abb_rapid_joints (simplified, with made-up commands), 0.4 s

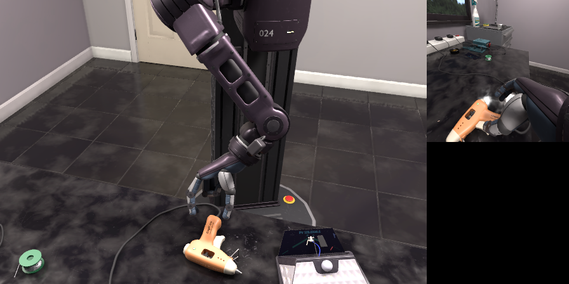R joints 104 21 -143 95 -104 77 25, 533 -229 77, 53 -14 -84, -42 -90 -11, 50, tips 13 10 105, 20 72 106, 5 71 105, -8 34 55, -18 33 50. Torso joints 623. Camera 1052 -302 596, -81 12 -57, 14 99 0
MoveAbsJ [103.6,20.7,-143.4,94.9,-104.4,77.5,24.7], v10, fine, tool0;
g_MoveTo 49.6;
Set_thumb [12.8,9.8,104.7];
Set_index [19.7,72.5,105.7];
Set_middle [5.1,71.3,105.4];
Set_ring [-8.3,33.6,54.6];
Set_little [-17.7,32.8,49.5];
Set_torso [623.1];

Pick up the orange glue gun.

MoveAbsJ [95.6,15.5,-143.2,80.0,-99.0,77.8,11.8], v150, fine, tool0;
g_MoveTo 56.0;
Set_thumb [12.8,4.8,104.7];
Set_index [19.7,73.9,105.7];
Set_middle [5.1,73.7,105.4];
Set_ring [-8.3,33.7,55.9];
Set_little [-17.7,32.9,50.5];
